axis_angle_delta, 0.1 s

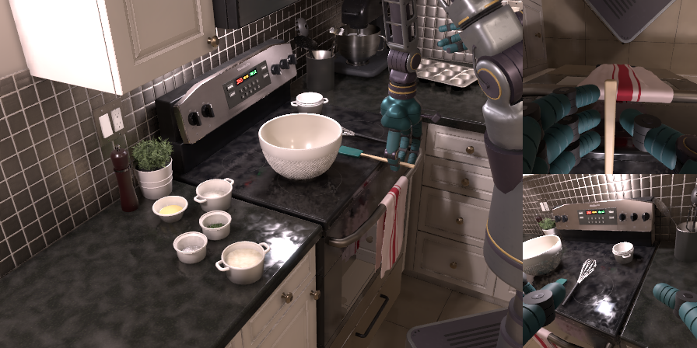R 719 -32 276, 24 93 -28, 94 -30 -17, 122, tips 0 -77 232, 37 165 206, 0 74 234, -37 165 206. L 426 276 14, 1 -2 -100, -73 68 -2, 26, tips 0 29 232, 37 -25 235, 0 -25 235, -37 -26 235. Camera -1053 1001 921, 85 -15 -50, -21 -98 -6

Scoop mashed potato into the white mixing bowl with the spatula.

right position: 0.0 0.0 0.0; gripper: 12.2; thumb: 0.0 0.0 0.0; index: 0.0 0.1 -0.1; ring: 0.0 0.1 -0.1
left position: 0.0 0.0 0.0; rotation: 0.51 -0.86 0.09 0.1; gripper: 2.6; thumb: 0.0 0.1 0.0; index: 0.0 0.0 0.0; middle: 0.0 0.0 0.0; ring: 0.0 -0.1 0.0
